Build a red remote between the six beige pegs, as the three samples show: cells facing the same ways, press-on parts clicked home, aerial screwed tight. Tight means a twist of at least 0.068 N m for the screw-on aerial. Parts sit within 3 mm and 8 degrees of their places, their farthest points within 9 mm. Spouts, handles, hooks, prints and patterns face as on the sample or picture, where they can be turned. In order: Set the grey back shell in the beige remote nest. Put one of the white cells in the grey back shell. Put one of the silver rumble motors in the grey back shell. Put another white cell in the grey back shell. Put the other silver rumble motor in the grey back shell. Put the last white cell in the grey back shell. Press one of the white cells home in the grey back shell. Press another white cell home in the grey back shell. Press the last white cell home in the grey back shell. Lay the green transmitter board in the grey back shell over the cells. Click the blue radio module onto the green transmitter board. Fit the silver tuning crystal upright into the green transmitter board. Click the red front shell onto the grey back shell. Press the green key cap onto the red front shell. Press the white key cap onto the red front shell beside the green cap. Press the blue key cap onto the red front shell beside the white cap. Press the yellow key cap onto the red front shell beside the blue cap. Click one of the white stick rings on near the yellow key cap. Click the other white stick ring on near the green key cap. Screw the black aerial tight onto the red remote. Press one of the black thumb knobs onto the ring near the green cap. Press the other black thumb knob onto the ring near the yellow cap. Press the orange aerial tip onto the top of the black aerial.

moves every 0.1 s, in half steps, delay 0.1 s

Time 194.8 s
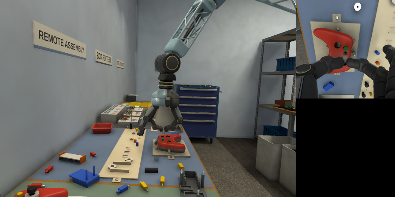C506 R517555447497600500400497505002t500485658i530595676m500511660r470596676e587393462

R498518501
R498522501
R498516501
R500512500
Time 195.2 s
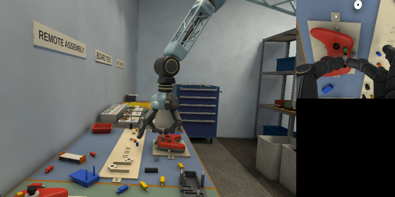C506 R517558447497600500400497505002t500485658i530594676m500511661r470595676e586396464

R500512500
R500510500
R500508500
hold
